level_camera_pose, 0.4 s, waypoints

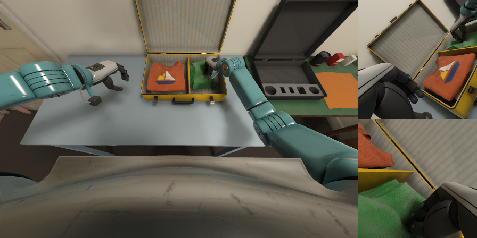R 159 522 528, -7 97 23, -30 -24 92, 0, tips 13 42 124, 20 49 125, 4 49 124. L -225 376 324, 10 97 24, -39 26 -89, 28, tips 15 -25 124, 21 -68 125, 4 -69 125. Base. Head 1 66. Camera 553, 0 91 41, 100 0 0
R540630382493597523470476592000t500500500i500500500m500500500 L444594331510597524461526411028t500500500i500500500m500500500 B500500500 E500500

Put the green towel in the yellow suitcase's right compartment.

R541631380494597524476476594000t504512496i499490496m500497499 L444594331510597524461526411029
